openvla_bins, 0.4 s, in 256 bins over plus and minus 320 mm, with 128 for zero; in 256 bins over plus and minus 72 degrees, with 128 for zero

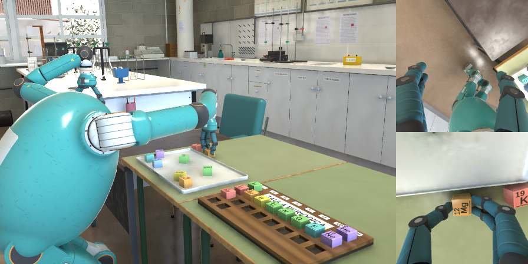R 51 79 1674, 2 97 23, -43 -20 88, 31, tips 0 -24 146, 12 24 146, -12 24 146. L -504 -123 1763, 1 97 23, 97 4 -24, 126, tips 0 75 145, 12 -74 147, -12 -74 147. Base. Camera 1251, -2 -97 -23

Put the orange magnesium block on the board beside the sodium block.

128 120 126 128 128 128 32 128 128 128 128 128 128 128 128 128 128 128 128 128 128 128 255 128 128 128 128 128 128 128 128 128 128 128 128
